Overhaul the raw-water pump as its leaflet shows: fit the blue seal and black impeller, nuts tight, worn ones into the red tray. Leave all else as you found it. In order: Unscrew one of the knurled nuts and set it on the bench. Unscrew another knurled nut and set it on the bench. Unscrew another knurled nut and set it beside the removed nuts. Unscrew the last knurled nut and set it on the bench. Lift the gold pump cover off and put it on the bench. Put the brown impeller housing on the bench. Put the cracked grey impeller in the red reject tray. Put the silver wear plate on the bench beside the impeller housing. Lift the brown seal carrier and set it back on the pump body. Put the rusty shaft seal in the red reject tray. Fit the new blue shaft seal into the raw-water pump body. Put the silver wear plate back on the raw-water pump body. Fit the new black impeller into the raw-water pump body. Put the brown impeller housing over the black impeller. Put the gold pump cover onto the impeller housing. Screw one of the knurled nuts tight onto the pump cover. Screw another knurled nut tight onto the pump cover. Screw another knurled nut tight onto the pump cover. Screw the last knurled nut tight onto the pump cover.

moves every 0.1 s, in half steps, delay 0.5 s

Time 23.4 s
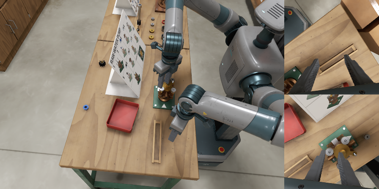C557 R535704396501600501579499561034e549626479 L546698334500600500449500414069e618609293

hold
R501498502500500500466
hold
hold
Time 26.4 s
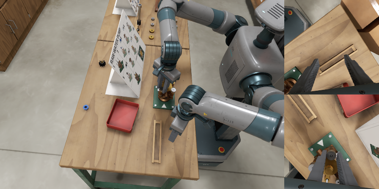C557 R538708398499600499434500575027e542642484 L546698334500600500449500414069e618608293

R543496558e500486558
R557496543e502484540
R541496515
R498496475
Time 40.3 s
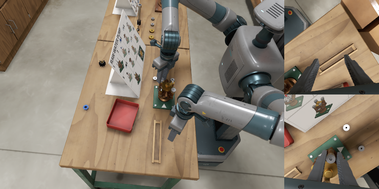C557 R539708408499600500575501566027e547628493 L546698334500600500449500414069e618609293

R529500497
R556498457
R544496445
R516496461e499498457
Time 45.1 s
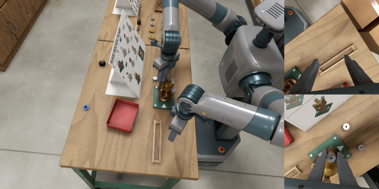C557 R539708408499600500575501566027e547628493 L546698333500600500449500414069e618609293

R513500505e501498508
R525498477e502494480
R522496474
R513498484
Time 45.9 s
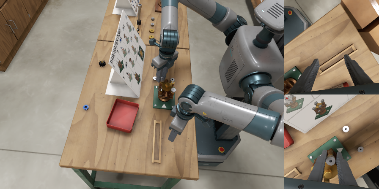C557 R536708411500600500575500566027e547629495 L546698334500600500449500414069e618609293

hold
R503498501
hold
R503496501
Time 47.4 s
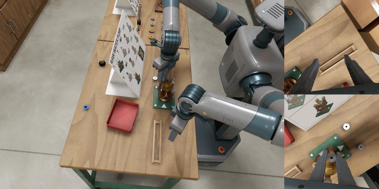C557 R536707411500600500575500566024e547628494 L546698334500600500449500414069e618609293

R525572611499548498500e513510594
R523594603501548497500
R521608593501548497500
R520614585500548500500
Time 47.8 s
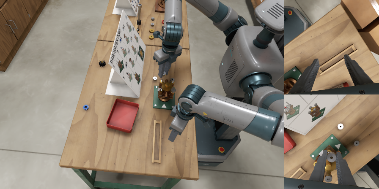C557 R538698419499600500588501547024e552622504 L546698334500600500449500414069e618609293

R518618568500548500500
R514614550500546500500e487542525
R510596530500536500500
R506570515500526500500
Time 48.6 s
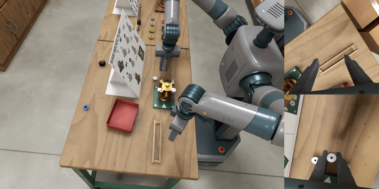C557 R543731446500600500600500495024e551632524 L546698334500600500449500414069e618609293

hold
R503498501500500500510
R503498501500500500507
hold
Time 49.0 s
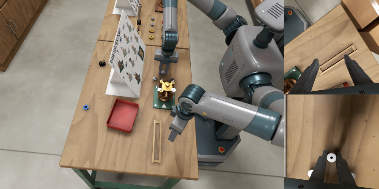C557 R543736447500600500599500489024e550634524 L546698334500600500449500414069e618609293

hold
R501486502501504502500
R501462502501510502500
R502428499500516500500
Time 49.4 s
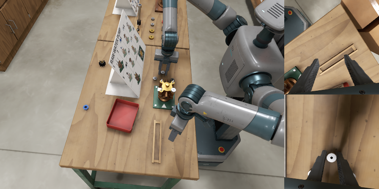C557 R543736447501600500599499488031e550634524 L546698334500600500449500414069e618609293

R503398492500524500503e534440503
R505382481500528500500e536432494
R508376466500532500500e536428478
R509378453500532500500e532432463
R510380442500532500500e531434450
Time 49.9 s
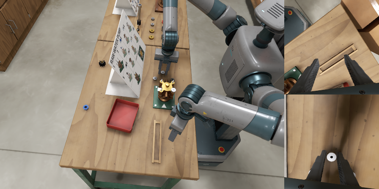C557 R543731447500600500599500484031e552631524 L546698334500600500449500414069e618609293

R512388430500532500500e528436436
R514396418500532500500
R515412405500532500500
R516430392500532500500
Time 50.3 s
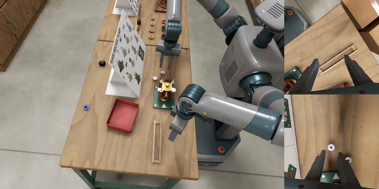C557 R544712442500600500594500467034e558619522 L546698334500600500449500414069e618609293

R517454380500532500500
R520478375498532501500e509478375
R520506377498532501500e506490374
R517536385498532501500e501504378
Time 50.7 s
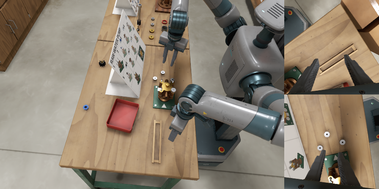C557 R545694429500600500587500450034e563609510 L546698334500600500449500414069e618609293

R514564408498532501500e494518396
R509586438498532501500e489524420
R506590467498528501500
R504576488498522501500
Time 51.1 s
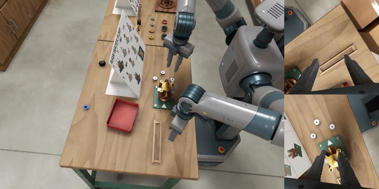C557 R548689408500600501576500435034e565604490 L546698334500600500449500414069e618608293

R504552498498514501500
R503528503
R503510501
hold
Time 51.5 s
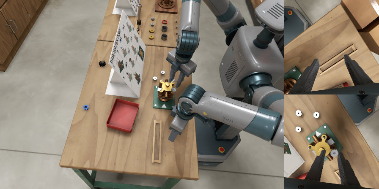C557 R550699396500600501564500423034e564607475 L546698334500600500449500414069e618608293

hold
R501498502500500500466
hold
R502498504
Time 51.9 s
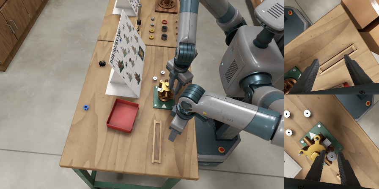C557 R550708395500600500558500418034e563609473 L546698334500600500449500414069e618608293

hold
hold
hold
hold
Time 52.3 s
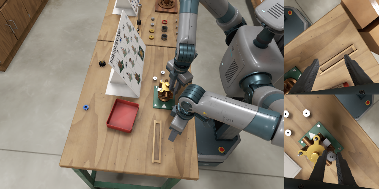C557 R550708395500600500558500418024e562609473 L546698334500600500449500414069e618608293

R502498504500454500500
R502498504500406500500
R502498504500370500500e453556522
R503498503500360500500
R503498503500356500500
R502498504500356500500e457562516
R502498504499356498500
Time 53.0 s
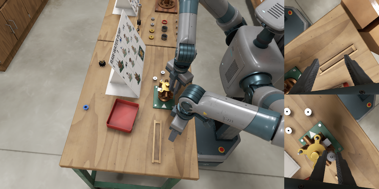C557 R550708395500600500574500432024e560611474 L546698334500600500449500414069e618608293

R502498504499364498510
R502498504499402498503
R503500501500446500500
hold
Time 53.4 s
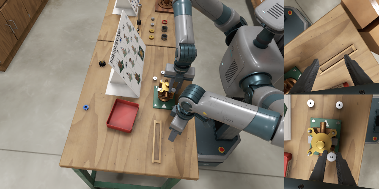C557 R550708395500600500600500508024e553621477 L546698334500600500449500414069e618608293

hold
hold
hold
hold
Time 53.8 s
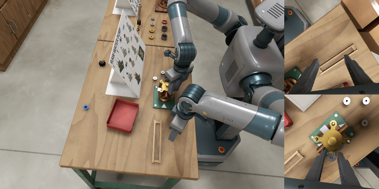C557 R550708395500600500577500564034e548629479 L546698334500600500449500414069e618608293

R500498504
R484498513
R470498521e495504519
R479498528
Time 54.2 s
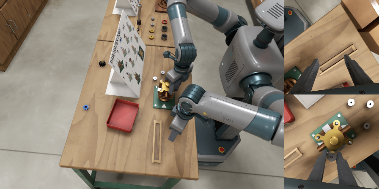C557 R550708395500600500575500566027e548629479 L546698334500600500449500414069e618609293

R501498523
R533498491
R556498457
R544496445
R518496460
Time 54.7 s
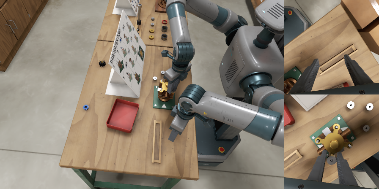C557 R547708398500600500575500566027e547629481 L546698334500600500449500414069e618608293

R476496506
R450498547
R458500561
R485500543
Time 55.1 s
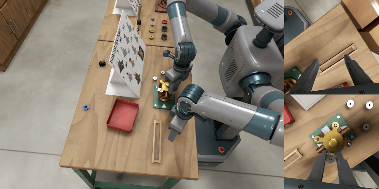C557 R553708392499600500576500566027e549627477 L546698334500600500449500414069e618608293

R529500497e508488492
R556498457e513486453
R544496445e512492441
R516496461
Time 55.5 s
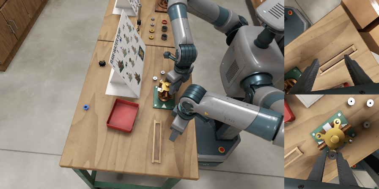C557 R547708398500600500576500566027e547629481 L546698334500600500449500414069e618608294

R474496506
R448498547
R458498561
R485500543
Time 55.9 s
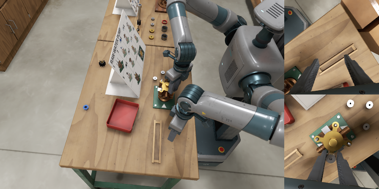C557 R552708393499600500576500566027e549627477 L546698334500600500449500414069e618609293

R529498497
R556498457
R544496445
R516496461
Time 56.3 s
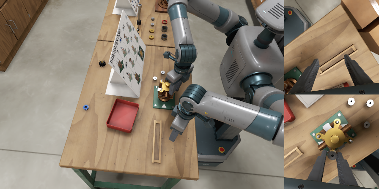C557 R547708398500600500576500565027e548629481 L546698334500600500449500414069e618608294

R474496506e495508504
R448498547e488510544
R458500561e491506556
R485500543e495500541
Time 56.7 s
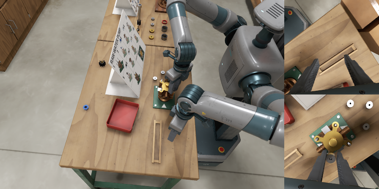C557 R553708392499600500575500566027e548628477 L546698333500600500449500414069e618609293

R529500497e506492493
R556496457e511488454
R544494445e510496442
R516496461e502506458
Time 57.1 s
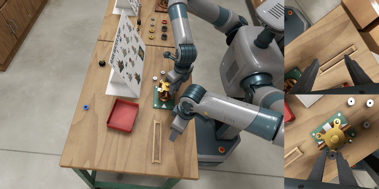C557 R547708398500600500576500565027e548629481 L546698334500600500449500414069e618608294

R474496506e493514503
R448498547e486516545
R458500561e489510557
R485500543e495500541
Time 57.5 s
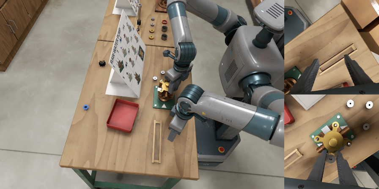C557 R553708392499600500575500566027e549627477 L546698333500600500449500414069e618609293

R529500497e504492494
R556496457e511488454
R544496445
R516496461
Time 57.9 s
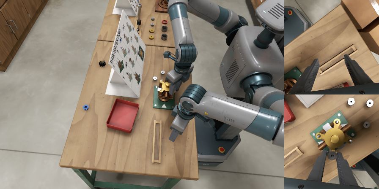C557 R548708397500600500576500566027e548629481 L547698334500600500449500414069e618609294

R474496506
R448498547
R458500561
R485500543
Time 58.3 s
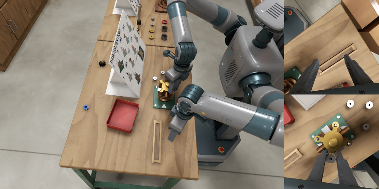C557 R552708393499600500576500566027e549627477 L546698334500600500449500414069e618609293

R527500497
R556496457
R544496445
R516496461
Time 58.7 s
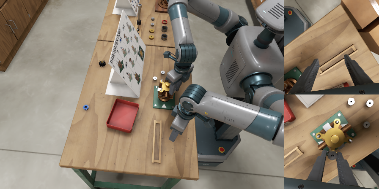C557 R547708398500600500576500565027e548629481 L546698334500600500449500414069e618608294

R474496506e495508504
R448498547e488510544
R458498561e489506557
R487500542e495500541
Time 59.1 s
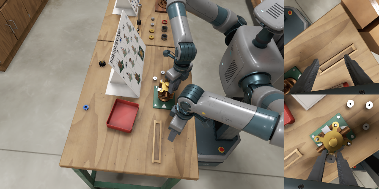C557 R553708392499600500575500566027e549627477 L546698333500600500449500414069e618609293

R531500496e506492493
R556496457e511490454
R542496446e509498442
R513496464e502506458
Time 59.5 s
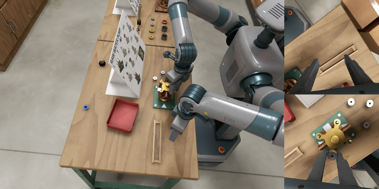C557 R547708398500600500576500565027e548628481 L546698334500600500449500414069e618608294

R472498510e493512505
R448500547e487514542
R459500558e488510555
R487500542e495502541
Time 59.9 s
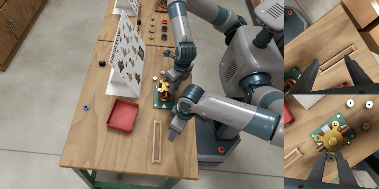C557 R553708392499600500575500566027e549627477 L546698333500600500449500414069e618609293

R513500505e500496506
R525498477e505496476
R521496472
hold
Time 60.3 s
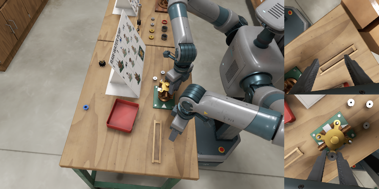C557 R548707397500600500576500566027e548628481 L546698334500600500449500414069e618608294

hold
hold
R501498502500500500473
R503498501
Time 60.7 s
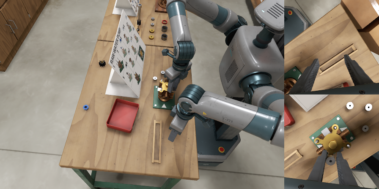C557 R550707395500600500575500566027e548628480 L546698334500600500449500414069e618609293

hold
hold
hold
R503496501
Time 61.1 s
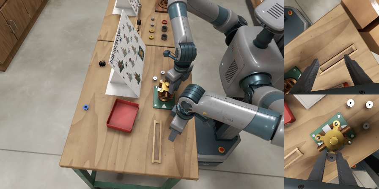C557 R550707395500600500575500566024e548628479 L546698334500600500449500414069e618609293

R503492501
hold
R503492501
hold
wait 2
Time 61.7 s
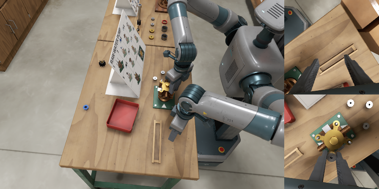C557 R550707395500600501575500566024e549627479 L546698334500600500449500414069e618609293

R501474502498506501500
R500450506498514501500
R497430529498524501500
R495428556500530500500
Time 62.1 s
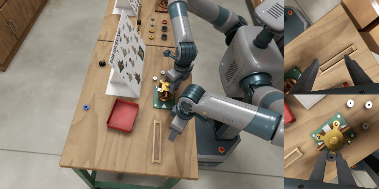C557 R550707395500600501575500566024e549627479 L546698334500600500449500414069e618609293

R489444589500534500500e517464582
R486464612499536498500e516472602
R482486624501538497500
R483506626501538497500
R485538615502536499500
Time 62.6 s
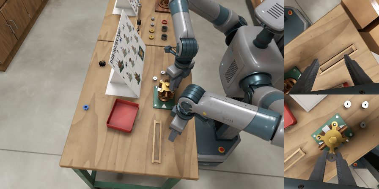C557 R549699397499600500581501559024e551622483 L546698334500600500449500414069e618609293

R487568599500536500500
R492596575502536499500e491534558
R494610554500536500500e486538534
R498620536501536502500
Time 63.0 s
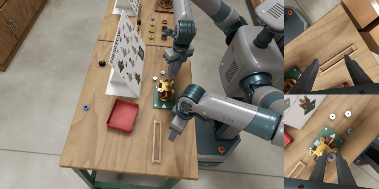C557 R546694417500600499592500538024e554618502 L546698334500600500449500414069e618608293

R498624522501536502500
R502620514500536500500
R501610508500536500500
R502586506498528501500e479536485
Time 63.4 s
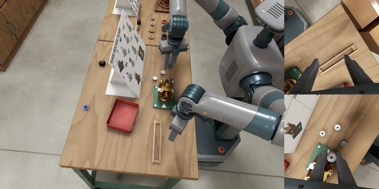C557 R544708431500600500598500518024e553623514 L546698334500600500449500414069e618609293

R503562503498518501500
R503534501
R503514501500504500500
hold
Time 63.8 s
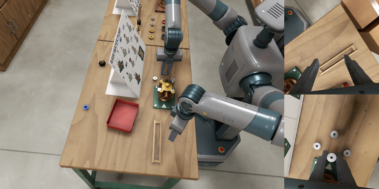C557 R543728434500600500600500497024e548631513 L546698334500600500449500414069e618609293

hold
hold
R501500502500500500510
R501500502500500500507
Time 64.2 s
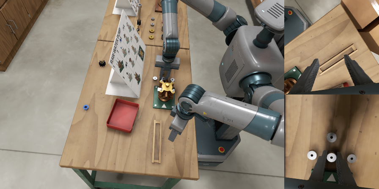C557 R543736434500600500599500489024e546634512 L546698334500600500449500414069e618609293

hold
hold
R503484501
R503462501
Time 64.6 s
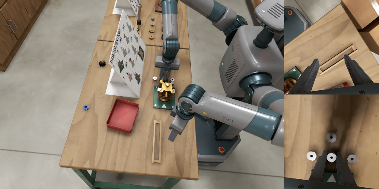C557 R543736434500600500599500488034e546634511 L546698334500600500449500414069e618609293

R503430501498498501504
R502402499
R501382497500498500500
R501372493500498500500e536440504
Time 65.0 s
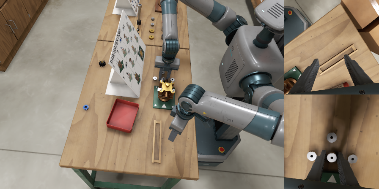C557 R543736434500600500599500488031e546634511 L546698334500600500449500414069e618609293

R503370486
R504370479500498500500
R503376466500498500500
R501384450
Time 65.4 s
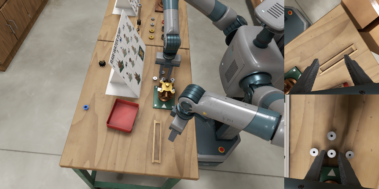C557 R543725434500600499599500489035e550628514 L546698334500600500449500414069e618609293

R500408426500498500500e512462426
R501440402500498500500e502474402
R500484392500496500500e491494389
R500526392
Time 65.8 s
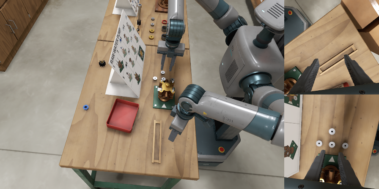C557 R543701430500600500600500490035e556618513 L546698334500600500449500414069e618609293

R500562411
R500586442
R502588469499498503500
R502574488
